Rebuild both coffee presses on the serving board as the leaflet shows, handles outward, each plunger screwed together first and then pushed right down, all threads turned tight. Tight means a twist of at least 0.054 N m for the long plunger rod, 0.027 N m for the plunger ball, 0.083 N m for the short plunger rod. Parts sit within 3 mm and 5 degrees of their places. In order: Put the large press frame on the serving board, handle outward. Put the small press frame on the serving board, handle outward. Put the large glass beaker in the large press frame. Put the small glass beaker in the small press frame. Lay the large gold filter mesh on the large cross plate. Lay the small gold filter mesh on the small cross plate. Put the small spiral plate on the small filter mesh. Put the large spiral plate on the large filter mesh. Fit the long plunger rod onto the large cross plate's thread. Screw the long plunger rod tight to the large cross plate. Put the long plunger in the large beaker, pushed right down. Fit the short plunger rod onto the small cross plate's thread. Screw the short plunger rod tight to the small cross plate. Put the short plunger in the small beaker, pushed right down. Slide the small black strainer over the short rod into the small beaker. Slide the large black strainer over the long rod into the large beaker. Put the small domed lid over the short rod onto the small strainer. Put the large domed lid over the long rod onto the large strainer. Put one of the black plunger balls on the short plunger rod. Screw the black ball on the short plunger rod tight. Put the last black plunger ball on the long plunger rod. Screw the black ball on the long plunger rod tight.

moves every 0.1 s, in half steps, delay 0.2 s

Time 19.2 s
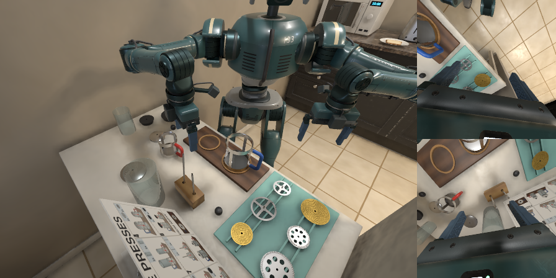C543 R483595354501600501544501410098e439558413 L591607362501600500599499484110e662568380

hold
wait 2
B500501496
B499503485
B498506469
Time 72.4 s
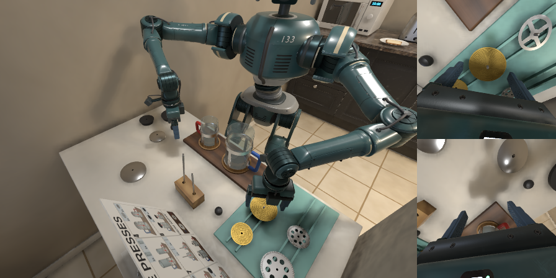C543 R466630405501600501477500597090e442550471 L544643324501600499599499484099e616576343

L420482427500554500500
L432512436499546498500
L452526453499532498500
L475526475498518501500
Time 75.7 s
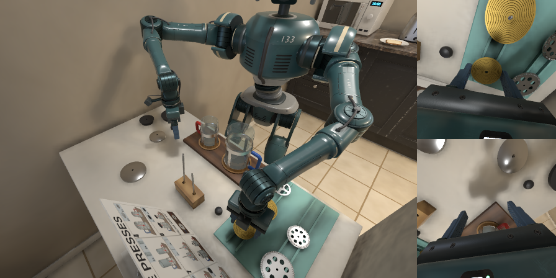C543 R466631405501600501477500597090e442550471 L528642308501600499580499440065e589576347

L592480580
L598492586
L595508585
L582524574
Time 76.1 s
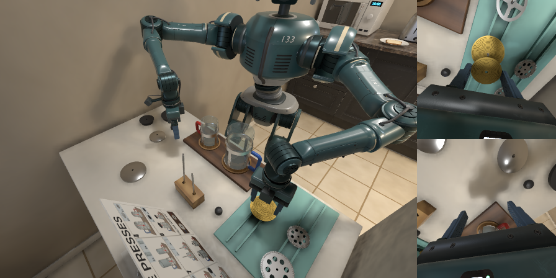C543 R466631405501600501477500597090e442550471 L545636323501600499580499440065e614572342

L559528552
L530526527
L509516509
hold
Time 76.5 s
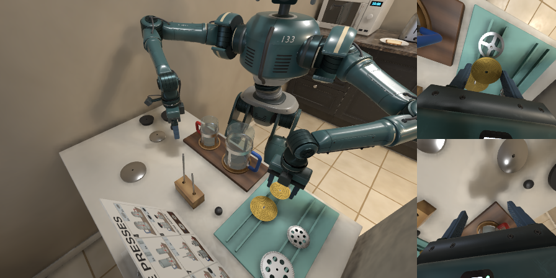C543 R466630405501600501477500597090e442550471 L560640336501600499580499440065e633572345

hold
hold
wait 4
L509502513
L519506528
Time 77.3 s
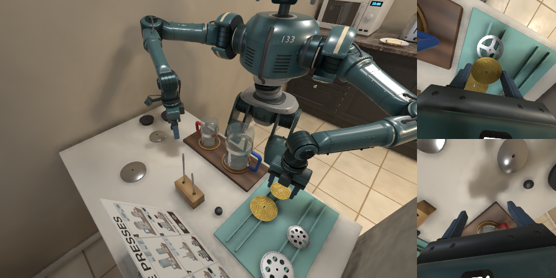C543 R466631405501600501477500597090e442550471 L561641337501600499580499440065e634573345

L530516539499500503500
L529524537
L520526525
L505524509
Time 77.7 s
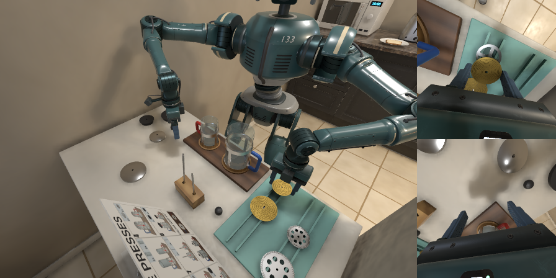C543 R466631405501600501477500597090e442550471 L564643341500600499580499440065e638573346

L501524502
L500522500
hold
L500504500
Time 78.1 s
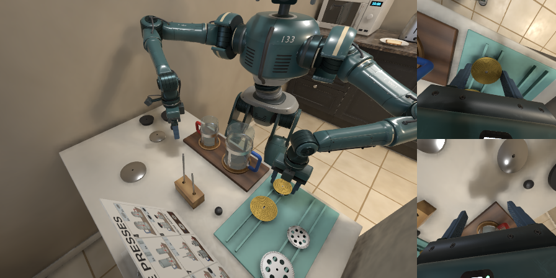C543 R466631405501600501477500597090e442550471 L567648345500600499580499440065e640575348

hold
hold
L500500500500500500511
hold
hold
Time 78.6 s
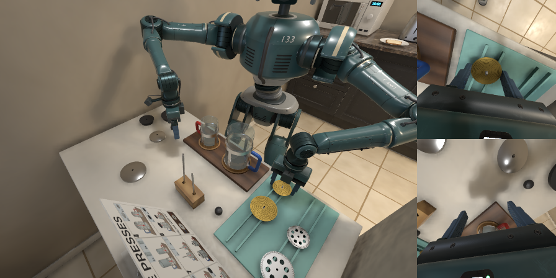C543 R466631405501600501477500597090e442550471 L567650345500600499580499440065e639576348

hold
L500490500
L500474500
L499454485e503474496
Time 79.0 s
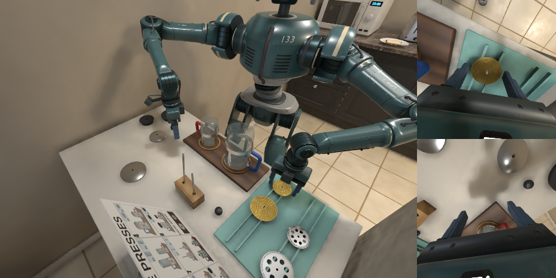C543 R466631405501600501477500597090e442550471 L567650345500600499580499440076e639576348

L499440460
L501442429
L503454403
L501470386
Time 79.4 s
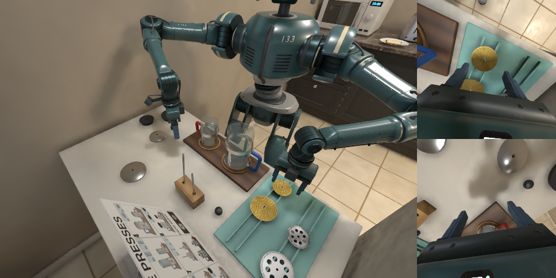C543 R466630405501600500477500597090e442550471 L567639339500600499580500440076e640572347

L501482379
L501498386499500498500
L500516402
L501526429
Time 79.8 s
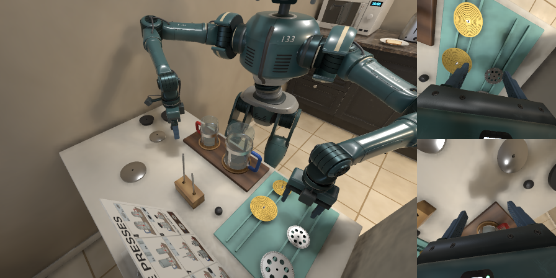C543 R466631405501600501477500597090e442550471 L567633315500600500580500440076e636569345

L502524465
L499514489
hold
hold
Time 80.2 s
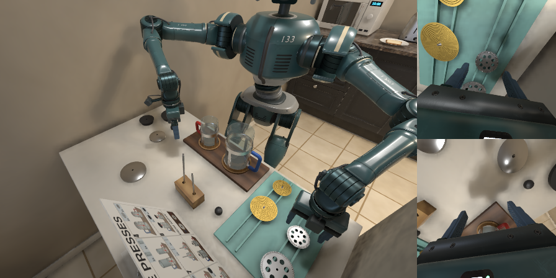C543 R466631405501600501477500597090e442550471 L567638303500600500580500440076e629571344

L501502502
hold
hold
hold
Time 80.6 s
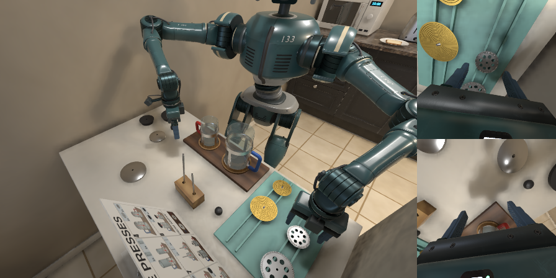C543 R466631405501600501477500597090e442550471 L567638303500600499580500440076e629571344

hold
L500520500
L502538499
L503552501
L500552500
L500538500
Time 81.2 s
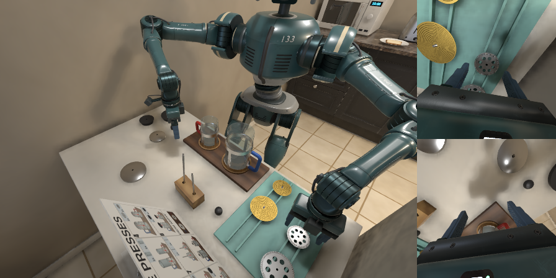C543 R466631405501600501477500597090e442550471 L567642303500600499580499440076e629573344

L500518500
L500506500
hold
hold
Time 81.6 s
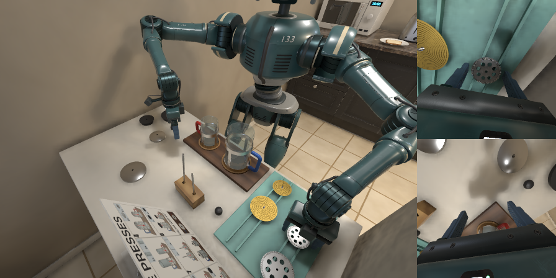C543 R466631405501600501477500597090e442550471 L567650303500600499580499440076e627576344

L500498500500500500483
hold
hold
L500500500
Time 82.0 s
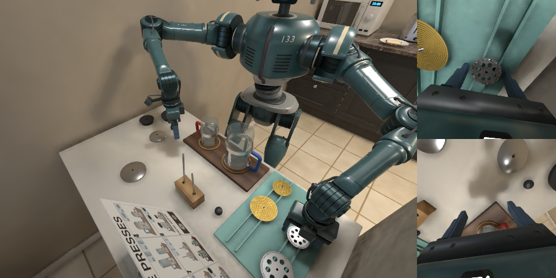C543 R466631405501600501477500597090e442550471 L567650303500600499580499440071e627576344

hold
hold
L500480500
L498456505
L492438536
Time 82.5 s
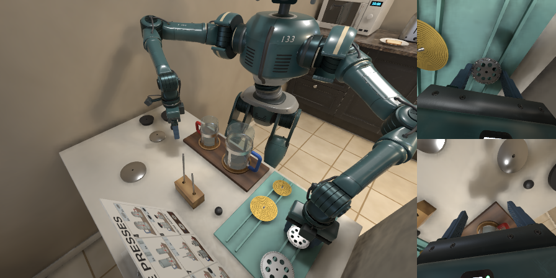C543 R466631405501600501477500597090e442550471 L567650303500600499580499440064e627576344

L486436571
L479452602
L475476620e520486503
L478504616
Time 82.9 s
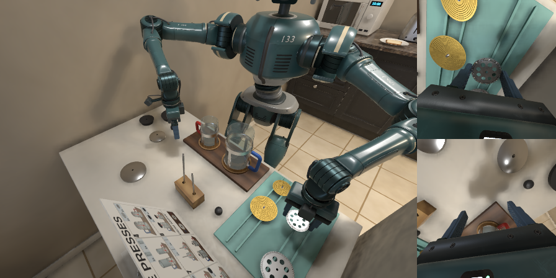C543 R466631405501600501477500597090e442550471 L565638313500600499580499440064e632572344

L482524598
L488528558
L494522523
hold
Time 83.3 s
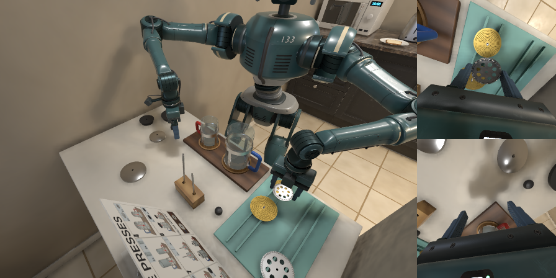C543 R466631405501600501477500597090e442550471 L561639335501600499580499440064e634571345

L500504500
hold
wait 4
L510502515
L522504529
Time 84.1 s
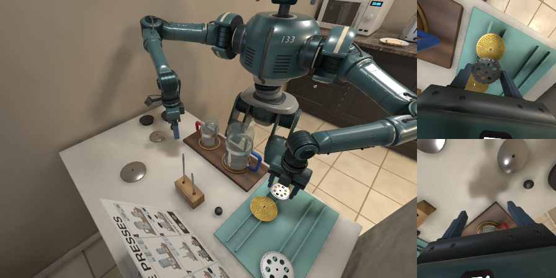C543 R466631405501600501477500597090e442550471 L561641336500600499580499440064e634572345

L530514539
L530524539
L519524526
L507520510
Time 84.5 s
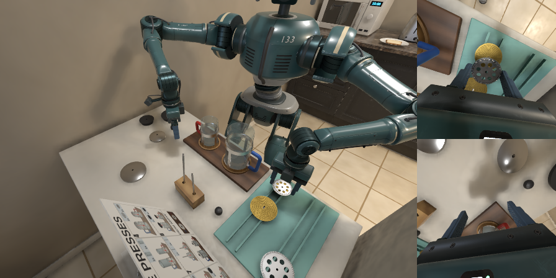C543 R466630405501600501477500597090e442550471 L564643341500600499580499440064e637573346

L501520502
L500518500
L500510500
hold
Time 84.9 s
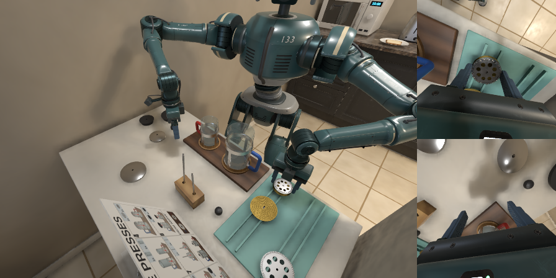C543 R466631405501600501477500597090e442550471 L567647345501600499580499440064e639574347

hold
L500500500500500500511
hold
hold
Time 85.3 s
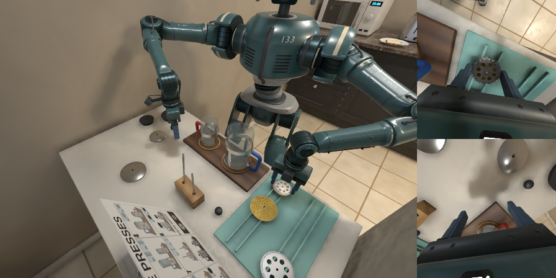C543 R466631405501600501477500597090e442550471 L567649345501600499580499440064e639575347

hold
L499496498
L499478498
L498458496500496500500
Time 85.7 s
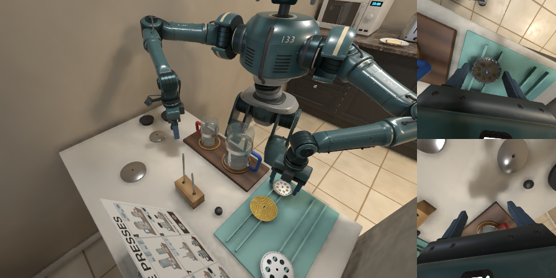C543 R466631405501600501477500597090e442550471 L567649345501600499580499440075e639575347

L492448477499470503500
L484448452498440508525
L477460431497418511500
L472472422498408513500
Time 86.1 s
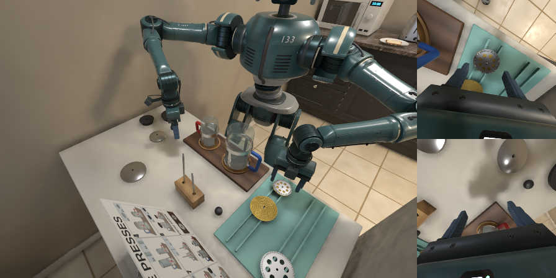C543 R466631405501600501477500597090e442550471 L566640341499600498588500453075e640572347

L469480421500402513500e480496492
L473486424501402515500e480494492
L474490425502402517500
L475492427503402519500
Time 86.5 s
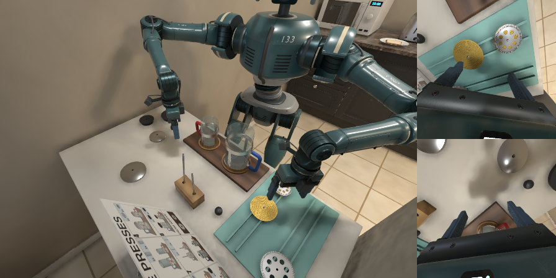C543 R466630405501600500477500597090e442550471 L560634325492600494598509519100e637571346

L474494430506402520500
L474496430509404520500
L475498427511404521500
L473498424512404523500
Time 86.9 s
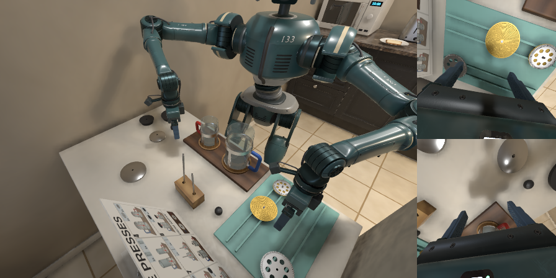C543 R466631405501600501477500597090e442550471 L554632310485598489559518579100e633572345

L472502422513404525500
L471508420513406525500
L474518421515414524500
L476524429513426520500
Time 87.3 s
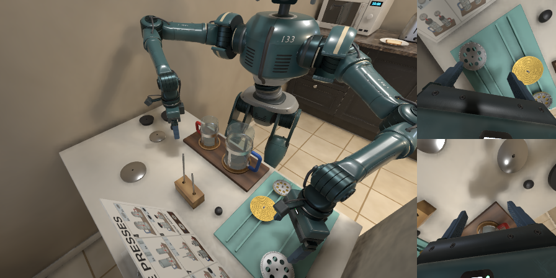C543 R466631405501600501477500597090e442550471 L548632294477596485490513599100e625575344

L485522456508452514500
L492514481504476507500
L498508496
hold
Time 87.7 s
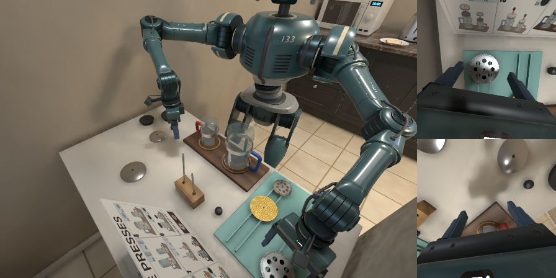C543 R466631405501600501477500597090e442550471 L544637282473594482447501585100e614578343

hold
hold
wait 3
L502518499498500501500
L504536498
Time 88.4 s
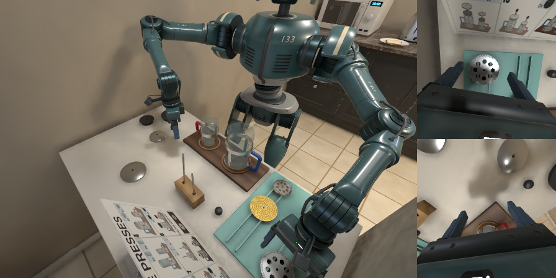C543 R466631405501600501477500597090e442550471 L544637282472594481445501584100e614578344

L504552498
L499550498
L498536501
L500518500
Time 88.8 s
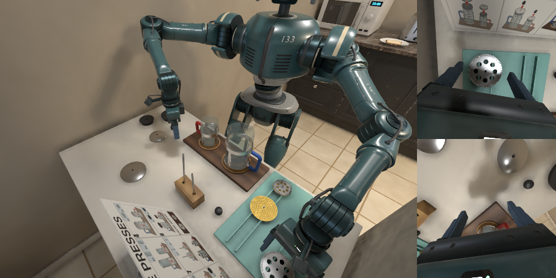C543 R466631405501600501477500597090e442550471 L545644281472594481445501584100e613581344

hold
hold
hold
L500500500500500500483
